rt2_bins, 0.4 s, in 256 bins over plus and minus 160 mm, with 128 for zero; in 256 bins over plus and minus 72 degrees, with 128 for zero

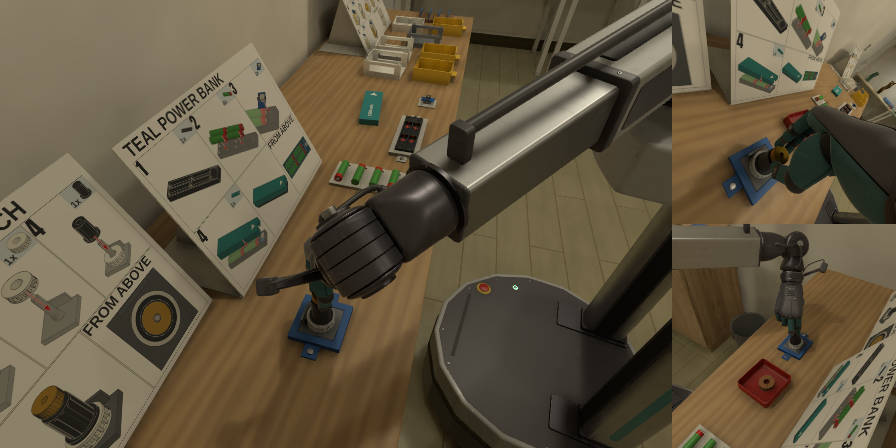R 463 519 881, 1 1 -100, 58 -82 -1, 18, tips 15 30 121, 24 63 123, 6 63 122, -8 29 65, -17 31 56. Camera 294 843 1358, 30 -67 -68, -91 -42 1

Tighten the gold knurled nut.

0 128 128 128 128 128 64 247 128 128 128 128 128 128 128 128 128 128 128 128 128 128 128
